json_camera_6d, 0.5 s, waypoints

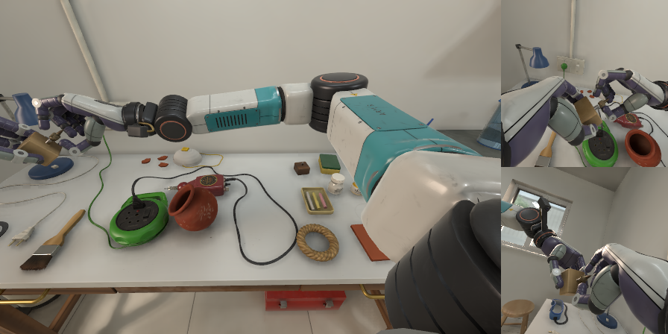R -363 -52 360, -78 63 3, -61 -74 -28, 9, tips 17 28 104, 18 68 106, 6 36 87, -9 31 79, -18 32 70. L -380 -31 354, 64 38 67, 44 53 -72, 39, tips 15 -19 122, 21 -74 123, 4 -72 123, -12 -65 119, -28 -67 108. Camera 1202, 0 -82 -57
{"right": {"position": [-0.363, -0.052, 0.360], "rotation": [0.155, 0.231, -0.960, -0.608, -0.744, -0.277], "gripper": 0.009, "thumb": [0.017, 0.028, 0.104], "index": [0.018, 0.068, 0.106], "middle": [0.006, 0.036, 0.087], "ring": [-0.009, 0.031, 0.079], "little": [-0.018, 0.032, 0.070]}, "left": {"position": [-0.380, -0.031, 0.354], "rotation": [0.632, -0.756, -0.170, 0.441, 0.532, -0.723], "gripper": 0.039, "thumb": [0.015, -0.019, 0.122], "index": [0.021, -0.074, 0.123], "middle": [0.004, -0.072, 0.123], "ring": [-0.012, -0.065, 0.119], "little": [-0.028, -0.067, 0.108]}}

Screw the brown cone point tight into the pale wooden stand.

{"right": {"position": [-0.364, -0.052, 0.358], "rotation": [0.508, 0.643, -0.573, -0.375, -0.433, -0.819], "gripper": 0.009, "thumb": [0.017, 0.028, 0.104], "index": [0.017, 0.068, 0.106], "middle": [0.007, 0.036, 0.086], "ring": [-0.009, 0.031, 0.078], "little": [-0.018, 0.033, 0.070]}, "left": {"position": [-0.380, -0.031, 0.354], "rotation": [0.632, -0.755, -0.173, 0.440, 0.533, -0.723], "gripper": 0.025, "thumb": [0.018, -0.056, 0.108], "index": [0.021, -0.049, 0.117], "middle": [0.005, -0.058, 0.119], "ring": [-0.012, -0.065, 0.119], "little": [-0.028, -0.066, 0.108]}}
